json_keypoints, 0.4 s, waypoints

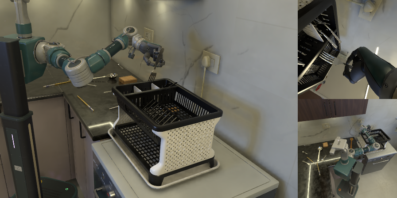R -15 -728 382, -84 -38 -39, 45 -89 -10, 0, tips 18 36 106, 19 54 109, 7 45 63, -10 43 56, -22 41 51. Base. Camera -1191 -1003 761, 88 23 -41, 27 -96 4
{"arm": {"points": [85.9, -682.4, 429.6, -19.1, -719.1, 383.5, -10.1, -736.9, 381.5], "thumb": [17.9, 36.3, 105.6], "index": [18.8, 54.1, 109.3], "middle": [6.9, 45.1, 63.0], "ring": [-10.3, 43.2, 55.9], "little": [-21.9, 41.4, 50.8]}, "base": [0.0, 0.0, 0.000]}

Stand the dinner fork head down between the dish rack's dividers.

{"arm": {"points": [93.1, -683.0, 366.6, -12.6, -720.4, 322.6, -4.1, -739.1, 323.0], "thumb": [19.1, 41.5, 102.6], "index": [19.7, 49.1, 106.7], "middle": [6.9, 45.1, 62.9], "ring": [-10.7, 42.7, 56.5], "little": [-21.5, 41.4, 50.7]}, "base": [0.0, 0.1, 0.000]}
